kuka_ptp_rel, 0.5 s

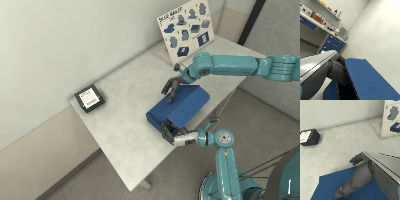R joints 64 13 -57 70 44 -68 101, 623 -13 119, 4 72 -70, 72 -51 -48, 96, tips 16 -9 124, 21 102 126, 4 102 125. L joints 23 4 -53 90 -65 -86 166, 536 103 110, 98 -10 -18, -10 -99 -1, 1, tips 15 -37 124, 22 -52 126, 4 -53 126. Torso joints 359. Base. Camera 366 300 675, 45 -36 -82, -73 -68 -10

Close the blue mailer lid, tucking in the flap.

R: PTP_REL {A1 0.36, A2 -0.92, A3 0.50, A4 -2.27, A5 2.16, A6 -1.59, A7 -1.20}
R: GRIP(95.3)
R: SET_thumb({thumb_x -1.1, thumb_y 0.4, thumb_z -0.8})
L: PTP_REL {A1 -3.48, A2 2.16, A3 -1.25, A4 5.60, A5 -1.57, A6 -2.12, A7 -0.98}
L: GRIP(27.1)
L: SET_thumb({thumb_x -0.1, thumb_y 14.5, thumb_z 0.8})
L: SET_index({index_x -0.1, index_y -17.1, index_z -0.1})
L: SET_middle({middle_x -0.1, middle_y -14.5, middle_z 0.2})
